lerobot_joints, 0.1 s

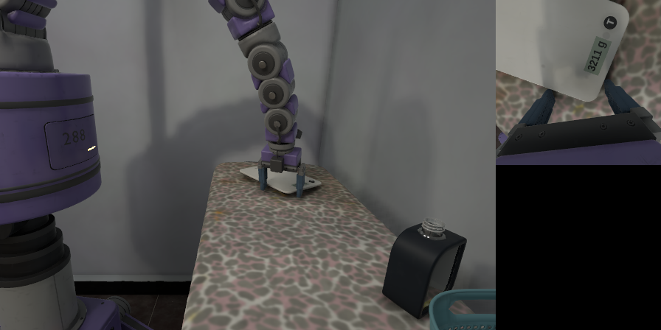R joints -10 25 -6 18 35 9 96, 587 225 750, 7 25 -97, 96 -29 0, 94. Torso joints 129. Camera 567 -549 1044, -9 95 -29, 99 11 5
{"j1.pos": -9.7, "j2.pos": 25.5, "j3.pos": -5.5, "j4.pos": 18.2, "j5.pos": 35.5, "j6.pos": 8.6, "j7.pos": 95.9, "grip.pos": 100, "t1.pos": 128.6}

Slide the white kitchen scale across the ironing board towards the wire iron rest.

{"j1.pos": -9.6, "j2.pos": 25.6, "j3.pos": -6.6, "j4.pos": 17.8, "j5.pos": 32.5, "j6.pos": 8.9, "j7.pos": 100.8, "grip.pos": 100, "t1.pos": 128.7}
